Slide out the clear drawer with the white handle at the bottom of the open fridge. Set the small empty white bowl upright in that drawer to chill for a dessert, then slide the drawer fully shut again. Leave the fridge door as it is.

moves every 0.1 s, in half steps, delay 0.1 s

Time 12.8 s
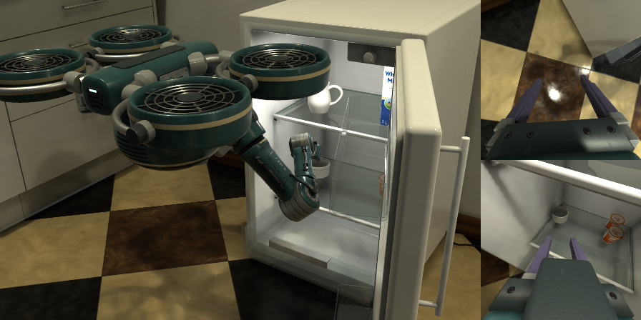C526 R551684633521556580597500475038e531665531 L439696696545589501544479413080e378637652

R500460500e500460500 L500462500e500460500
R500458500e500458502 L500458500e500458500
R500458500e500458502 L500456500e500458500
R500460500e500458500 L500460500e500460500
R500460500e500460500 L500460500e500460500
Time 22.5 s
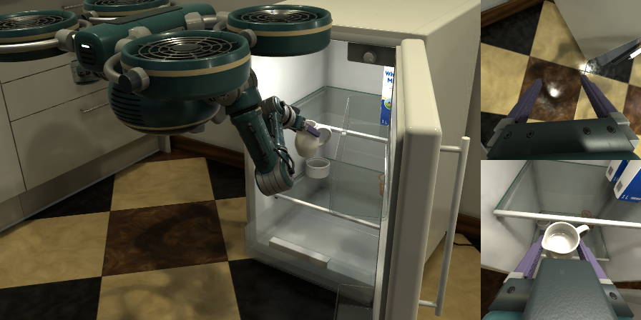C526 R547662626549557565580500440063e517651537 L439678696545589501544479413080e379614652

R500538500e500542500 L500540502e500542500
R500540500e500542500 L500542502e500542500
R500542500e500542498 L502544500e500544500
R502538500e500542500 L502540500e500540500
R502536500e500542502 L500540500e500540500
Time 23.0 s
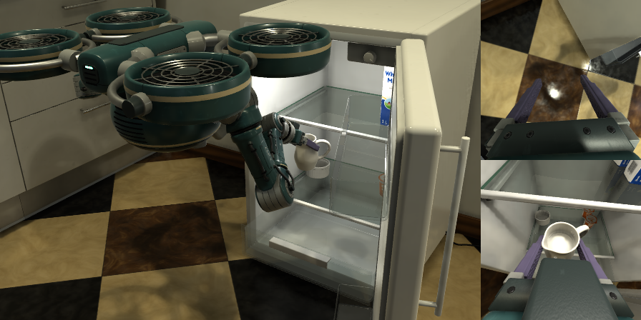C526 R547673626549557565580500440063e517662537 L439689696545589501544479413080e379625652

R500540502e500542500 L500542500e500542500
R500538502e500540500 L500540500e500542500
R500538500e500540500 L502538500e500540500
R500538500e500542500 L502540502e500540500
R500540500e500542500 L500542502e500542500
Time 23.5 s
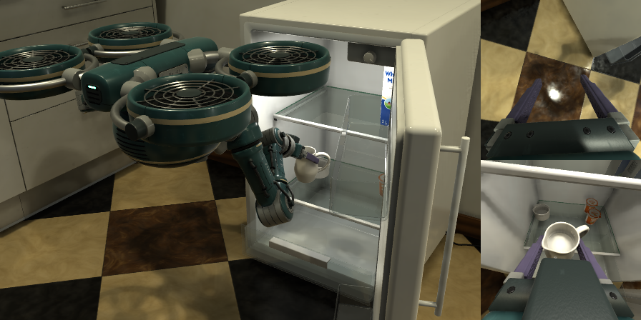C526 R547684626549557565580500440063e517673537 L439700696545589501544479413080e379636651

R502536500e502540502 L500538500e500540500
R502528500e505540505 L500530500e498536500
R502516500e503530506 L500518502e498524500
Re500514502 L502508502
R500500502
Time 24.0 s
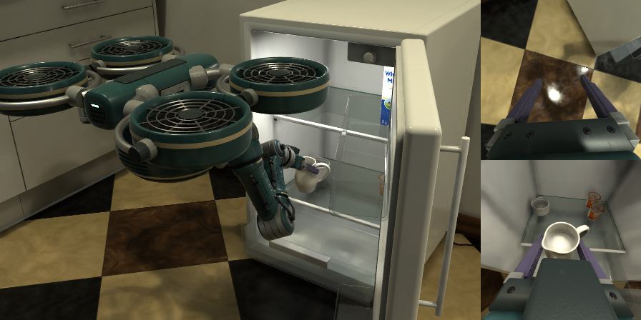C526 R547692626549558565580500440063e517683538 L439708696545589501545479413080e379646652

hold
L500502500
hold
R500500502
R503500518504496499500
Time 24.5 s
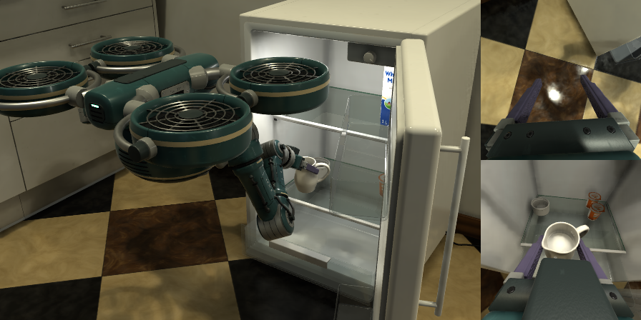C526 R547692626549557565580500440063e517684538 L439708696545589501544478413080e379646652

R509502539506494497500
R514506565509494494500
R517506582511492494500
R518508592513490494500
R519508594513490492500
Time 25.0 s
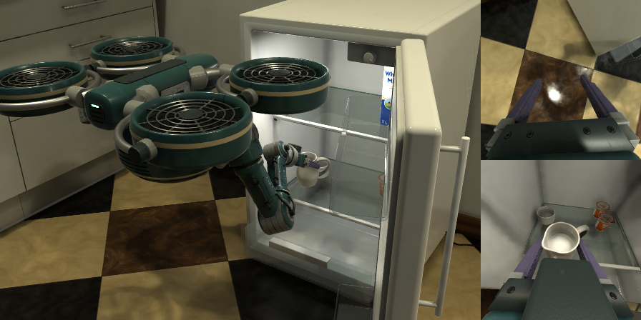C526 R550694641547551572584501445063e518684545 L439708696545589501545479413080e379646652

R519508594513490492500
R519508594513490492500
R519508594513490494500
R519508594513490494500
R517506584511490494500
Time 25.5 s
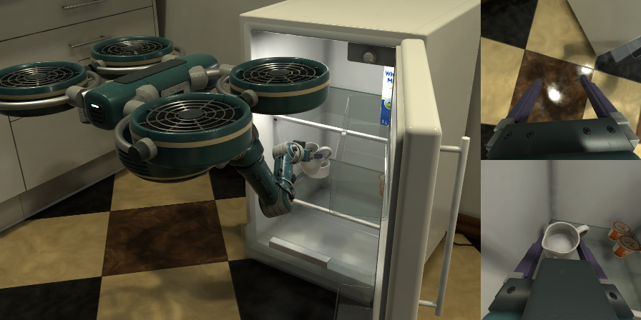C526 R555697666543539581588501453063e519682562 L439708696545589501545479413080e379646652

R517506570509492494500
R518506556
R517506548502498498500
R518506544
R518506544
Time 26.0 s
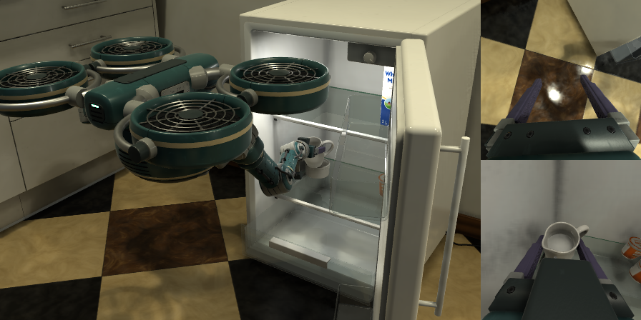C526 R560699683540534585590500457063e520674577 L439708696545589501545479413080e379646652

R519504539
R518502533
R510502521
hold
hold
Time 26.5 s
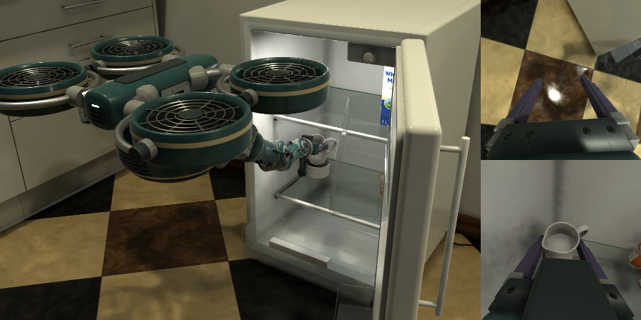C526 R563701691540534585590500457063e519662591 L439708697545589501544479413080e379646652

R500498500
hold
hold
hold
hold
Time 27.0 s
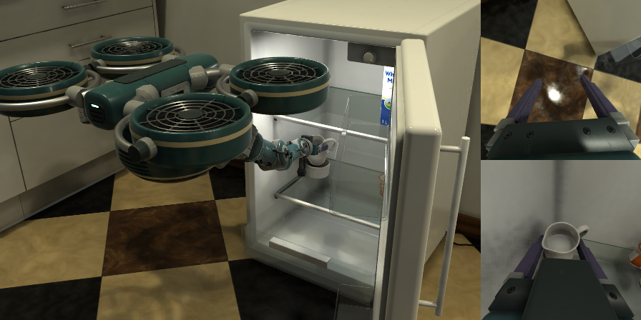C526 R563701690540534585590500457063e518662592 L439708696545589501544479413080e379646652

R500502500
R500506498
R500508498
R499508496
R497506496
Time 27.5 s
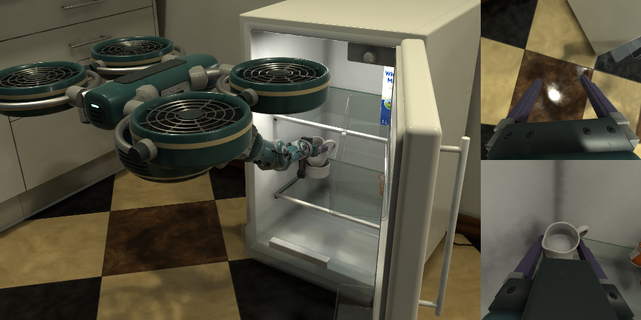C526 R563703690540534585590500457063e518662592 L439708696545589501544478413080e379646652

R497504494
R499502492
R496504487498500500500
R495504483496500501500
R496504478494502503500
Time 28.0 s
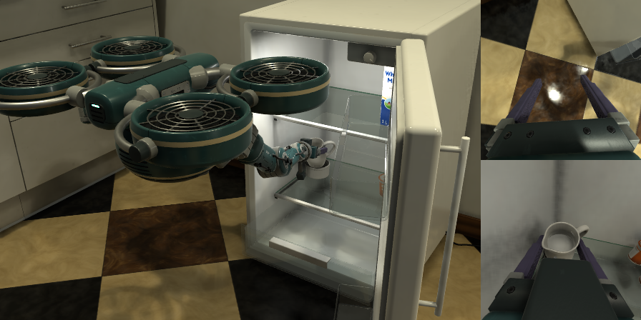C526 R562703688540534585590500457063e518666588 L439708697545589501544479413080e379646652

R500500476494502503500
R503500471494502503500
R504502463491502506500
R500502455487502506500e527516457
R499504447485502507500
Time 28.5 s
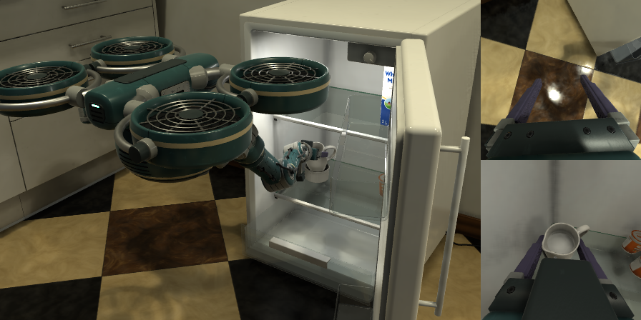C526 R562704680540542581589501455063e521672579 L439708697545589501544479413080e379646652

R498504445485502507500
R498504443485504509500
R496500444487504506500
R496498446492502503500
R496498446496500503500
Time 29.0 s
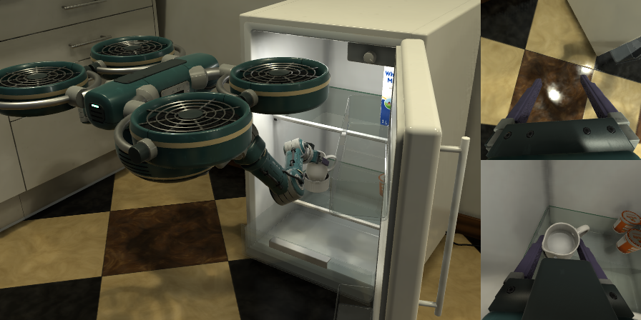C526 R560706665539556573588500453063e527675568 L439708696545589501544478413080e379646652

R499498451
R499500462498502500500
R500500478
hold
hold
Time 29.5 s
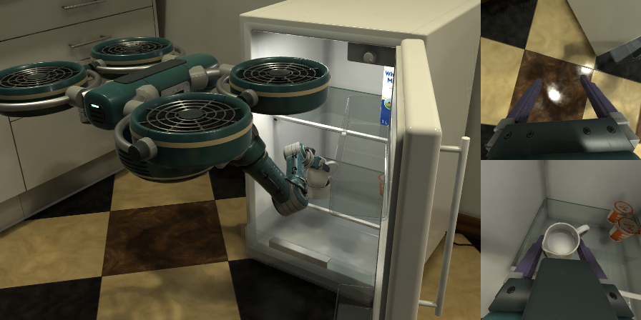C526 R560706655539558572588500453063e528678558 L439708696545589501544478413080e379646652

hold
R500482502
R500466502
R500458500
R499460494
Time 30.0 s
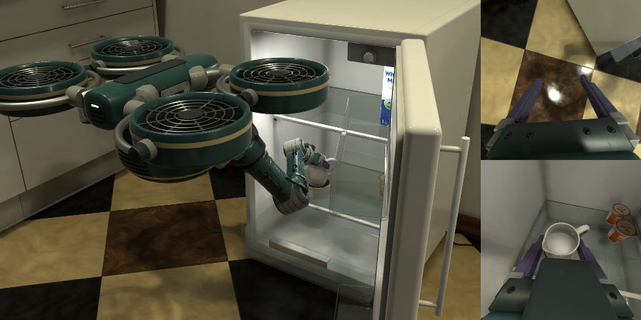C526 R559702655538558572588500453063e529677558 L439708696545589501544478413080e379646652

R490470475500504500500
R479478453500510500500
R472484432500514500500
R465484417498518500500
R464484413498518502500e485512448
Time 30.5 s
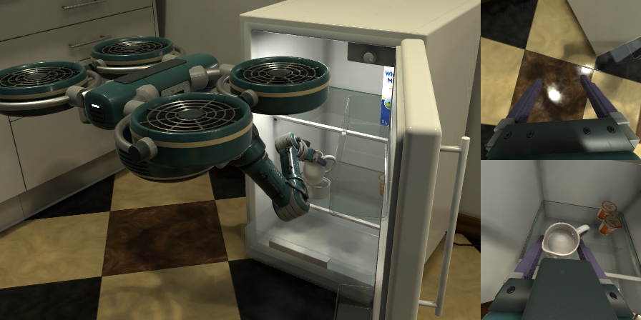C526 R554695644544559568584500446063e528678552 L439708696545589501544478413080e379646652

R465484419498516502500e485508450
R474486432500514500500e485506460
R481490449500512500500e485506472
R489496473e491502485
R497498492
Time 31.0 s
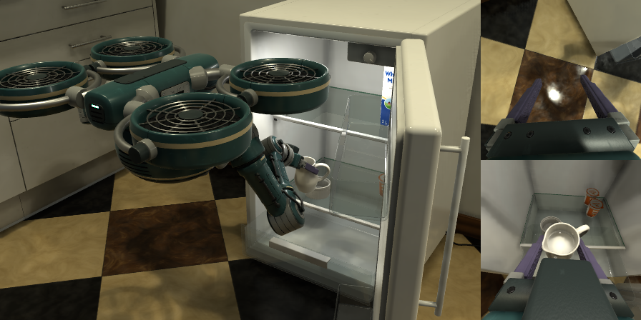C526 R546692626551560561577500436063e524681541 L439708696545589501544478413080e379646652

hold
hold
hold
R500492500 L502494500
R500484500e500486502 L500486500e500486500
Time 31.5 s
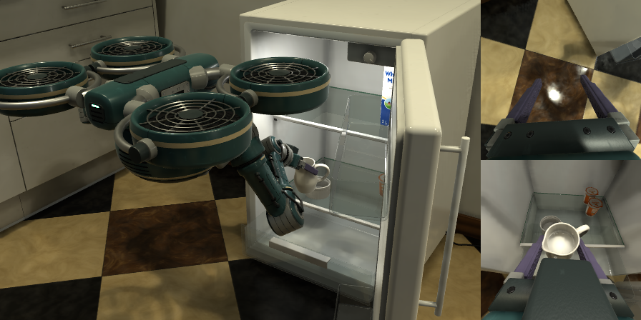C526 R546692626551560561576500436063e524681540 L439708696545589501544478413080e379646652

R500472500e498472500 L500474502e500472500
R502462502e498462500 L500464502e500464500
R502454500e501460504 L502456500e500460500
R502448500e503458506 L502452500e498456500
R500454500e501460504 L502454500e500458500
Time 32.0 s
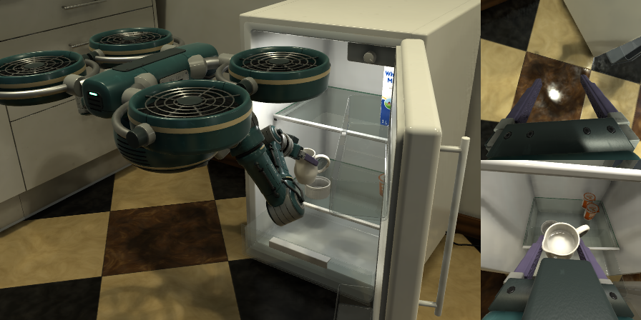C526 R546683626551560561576500436063e524674541 L439699696545589501544479413080e379639652

R500458502e500460502 L500460500e500460500
R500460500e500460502 L500462500e500462500
R500458500e500460500 L500462502e500462500
R500458500e500460502 L502460502e500460500
R502460500e500460502 L502460500e500462500
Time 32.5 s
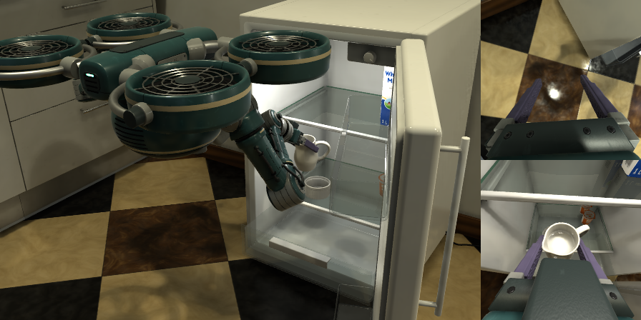C526 R546672626551560561576501436063e524663541 L439688696545589501544479413080e378628652

R502460500e500460500 L500460500e500462500
R500462500e498462500 L500464500e500462500
R500460500e498462500 L500464500e500462500
R500460500e498460500 L500462502e500462500
R500458500e500460502 L502462502e500462500
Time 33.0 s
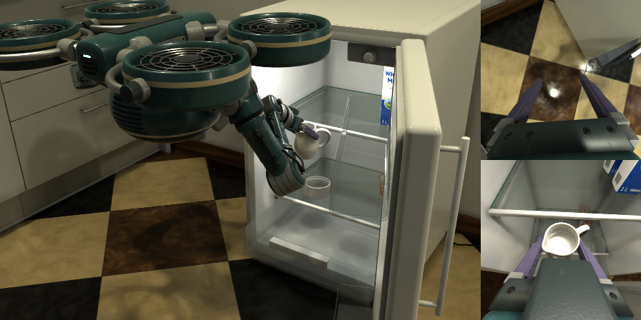C526 R546661626551560561576501436063e524653541 L439677696545589501544479413080e378617652

R502460500e500460502 L502462500e500462500
R502460502e500460502 L502462500e500462500
R500458500e500460500 L500460500e500460500
R500458500e498460500 L500460502e500460500
R500458500e498460500 L500460500e500460500
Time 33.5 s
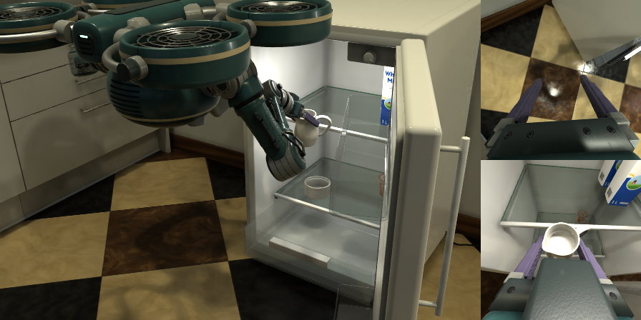C526 R546651626551560561576500436063e524643541 L439667696545589501544479413080e378607652

R500462500e500460500 L502462500e500462500
R500462500e500460500 L502462500e500462500
R502460500e500460500 L500464502e500462500
R502464500e498462498 L500468502e502464500
R500472500e497462494 L500476500e502468500
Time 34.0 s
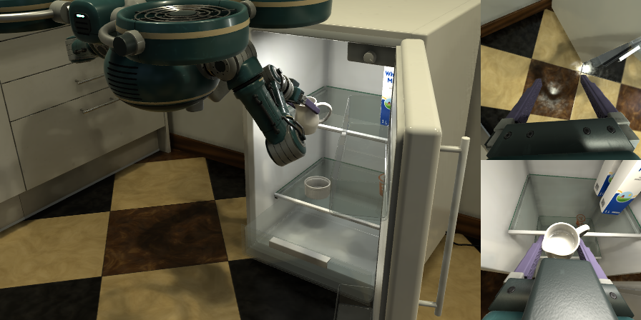C526 R546641626551560561576501436063e524632541 L439657696545589501545479413080e378597652

R500486500e497478494 L502488500
hold
L500498500
hold
hold
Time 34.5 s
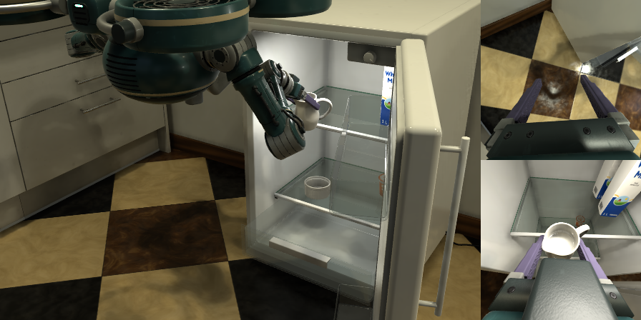C526 R546638626551560561577501436063e523627540 L439654696545589501545478413080e379592652

hold
R508498521500504500500
R516498544500506498500
R524496567502508498500
R529496580502510500500
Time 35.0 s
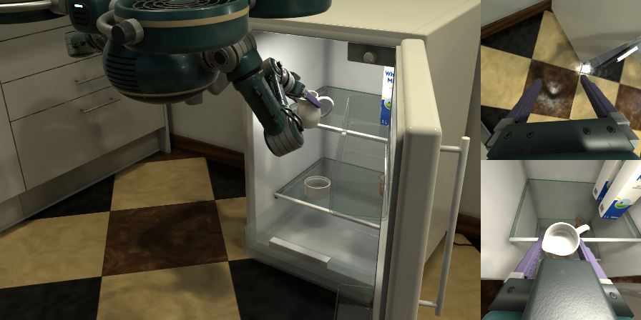C526 R549639632553560559574500433063e523628545 L439654696545589501545479413080e379592652

R532496586502510500500
R530496586500510498500
R529496580500510500500
R525496573500508502500
R523498563500506502500
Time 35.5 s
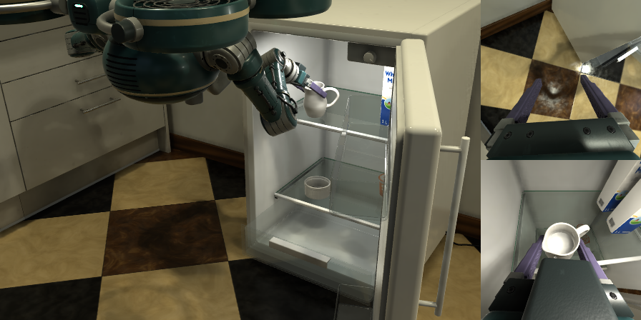C526 R557639653559560554568500426063e521625568 L439654696545589501545479413080e379592652

R520500555498504500500
R515502538498504502500
R510504523498502502500
R506508511497500505500
R505508505497500505500
